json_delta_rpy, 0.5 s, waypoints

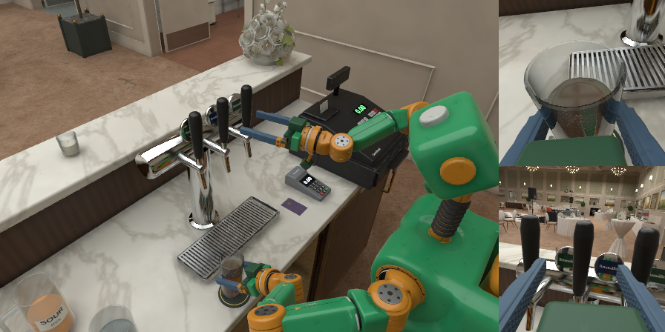R 537 11 472, 97 23 2, 23 -97 -1, 80. L 473 188 92, 87 3 -49, 2 -100 -1, 63. Camera 34 633 959, 50 -61 -62, -77 -64 1

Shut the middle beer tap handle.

{"right": {"position": {"x": -0.9, "y": -0.3, "z": 0.6}, "rotation": {"roll": 0.3, "pitch": 0.2, "yaw": 0.0}}, "left": {"position": {"x": -1.8, "y": 0.2, "z": -5.1}, "rotation": {"roll": 0.0, "pitch": 0.1, "yaw": 0.0}, "grip": 0.66}}
